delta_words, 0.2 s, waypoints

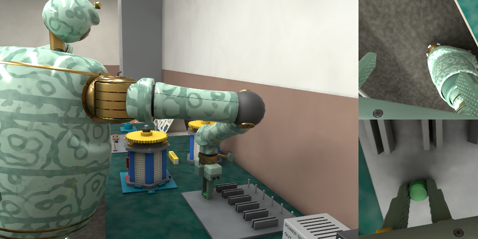R 106 463 944, 0 100 0, 42 0 -91, 24. L -515 164 1276, -1 100 0, 83 1 -55, 110. Base. Camera 487, 0 20 98, 100 -1 0

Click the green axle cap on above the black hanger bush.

R right 0 tipaway 0 close 24 L right 0 B500500500
